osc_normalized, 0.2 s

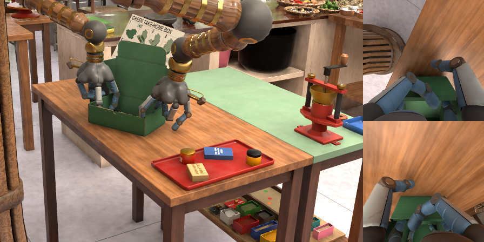R 590 -26 27, -7 23 -97, -88 45 17, 87, tips 0 -45 179, -25 0 113, -2 62 179, -62 2 179. L 510 242 31, 0 3 -100, 47 88 2, 77, tips 0 40 179, -26 0 114, 2 -57 178, -56 1 183. Base. Camera -630 -1225 724, 69 63 -37, 68 -73 4

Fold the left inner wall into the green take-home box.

[0.000, 0.000, 0.000, 0.000, 0.000, 0.000, 0.27, 0.000, 0.000, 0.000, 0.000, 0.000, 0.000, -0.016, 0.034, 0.010, -0.035, 0.021, 0.010, -0.006, -0.009, 0.027, 0.166, 0.061, 0.007, 0.18, 0.000, 0.000, 0.000, 0.000, 0.000, 0.000, -0.058, -0.057, 0.011, -0.022, -0.064, 0.005, 0.000, 0.000, 0.000]
